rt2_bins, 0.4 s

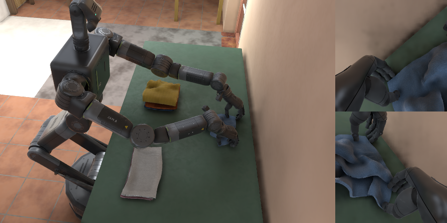R 689 -95 817, -1 3 -100, 91 43 0, 33, tips 15 23 124, 21 71 125, 4 71 125, -12 72 122, -28 73 109. L 734 86 817, 0 -5 -100, -99 14 0, 32, tips 14 -23 125, 21 -70 125, 4 -71 125, -12 -71 122, -27 -74 109. Base. Camera 513 -1055 1878, -8 73 -68, 99 13 2

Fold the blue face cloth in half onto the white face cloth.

0 128 128 128 128 128 128 194 128 132 128 128 125 128 128 123 128 128 125 128 128 124 128 127 128 128 128 128 128 198 128 123 128 128 132 128 128 132 128 128 133 128 128 131 128 128 128 128
